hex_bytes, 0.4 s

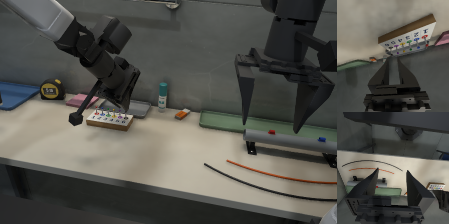R 170 181 314, -2 100 0, -98 -2 17, 75. L -106 319 585, 32 71 62, -86 -6 51, 23. Camera 382, 3 49 87, 100 -7 0

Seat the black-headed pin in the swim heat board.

80080080080080080000079F8994E4909A64892747
